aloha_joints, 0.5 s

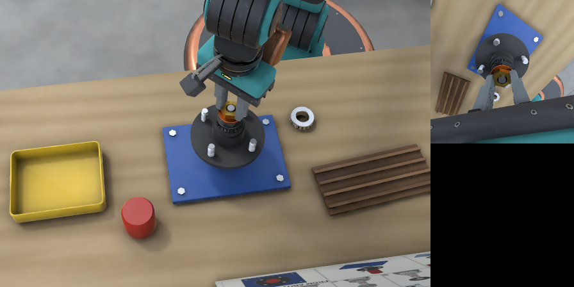R joints 28 -5 103 0 82 -167, 545 -257 179, 0 0 -100, -66 -75 0, 27. Base. Camera 1027 -364 909, -49 9 -87, 10 99 4
[0.490, -0.082, 1.793, 0.002, 1.429, -2.912, 0.25, 0.000, 0.000, 0.000]

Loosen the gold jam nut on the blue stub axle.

[0.490, -0.081, 1.792, 0.003, 1.429, -2.636, 0.38, 0.000, 0.000, 0.000]
